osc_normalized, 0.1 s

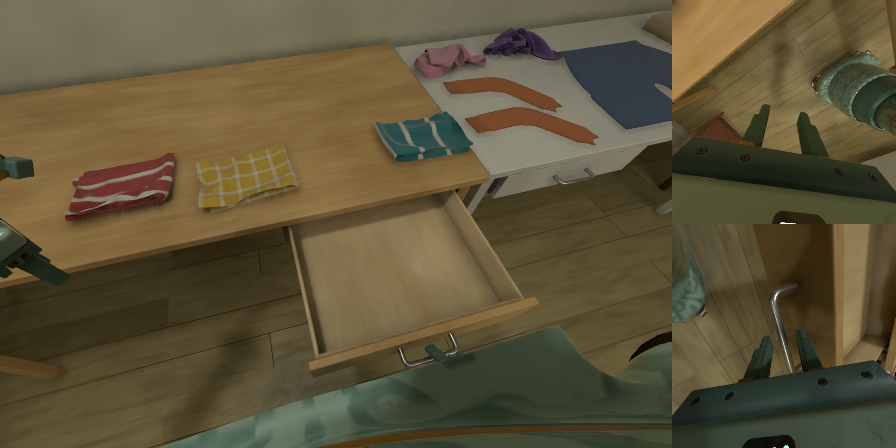R 175 -244 723, 65 0 -76, 76 0 65, 33. L 418 351 992, 0 1 -100, -71 -71 0, 39. Base. Head -15 56. Camera 123 -18 1394, 54 -14 -83, -26 -97 0

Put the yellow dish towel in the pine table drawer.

[-0.032, 0.001, 0.031, 0.000, 0.000, 0.000, 0.41, 0.000, 0.000, 0.000, 0.000, 0.000, 0.000, 0.29, 0.000, 0.000, 0.000, 0.000, 0.000]
